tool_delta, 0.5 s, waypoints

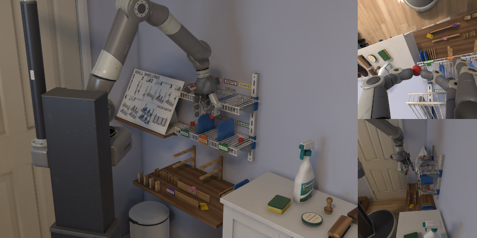R 142 644 1844, 21 98 -6, -39 14 91, 15, tips 0 -22 158, 30 95 177, 0 17 161, -30 95 176. Base. Camera 1131, 0 34 94, 100 0 0

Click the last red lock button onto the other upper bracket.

R413504435481509475486t500509495i500500500m500487493r500500500 B500500500
